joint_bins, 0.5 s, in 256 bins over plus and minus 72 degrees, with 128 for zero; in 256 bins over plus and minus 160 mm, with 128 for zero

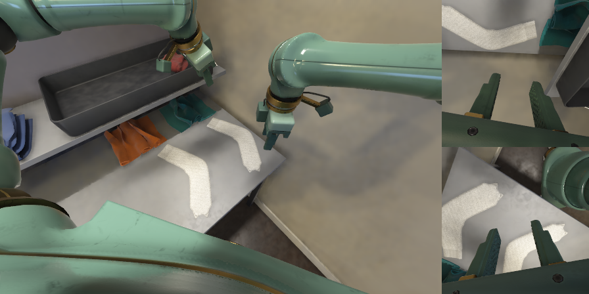R joints 103 16 -99 100 127 -99 12, 411 -20 305, 1 0 -100, -98 -21 -1, 41. L joints 112 46 -102 107 108 -86 49, 527 203 382, 41 -7 -91, 58 79 20, 39. Torso joints 424. Base. Head 17 54. Camera 108 21 651, 56 17 -81, 30 -95 0

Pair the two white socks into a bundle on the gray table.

131 128 126 131 127 131 129 95 121 130 139 131 126 120 132 91 103 128 128 128 128 128
